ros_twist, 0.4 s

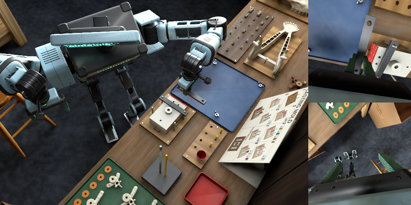R 381 -322 279, 0 0 -100, 0 -100 0, 110. L 441 270 116, 0 0 -100, 41 -91 -1, 21. Base. Camera 1021 -187 1201, -47 22 -85, 45 89 -1

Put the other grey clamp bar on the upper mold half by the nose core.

right_twist: {linear: {x: 0.000, y: 0.000, z: 0.000}, angular: {x: 0.00, y: 0.00, z: 0.00}}
right_gripper: {position: 0.110}
left_twist: {linear: {x: 0.047, y: -0.228, z: 0.022}, angular: {x: 0.00, y: 0.00, z: 0.00}}
left_gripper: {position: 0.000}
cmd_vel: {linear: {x: 0.000, y: 0.000}, angular: {z: 0.000}}
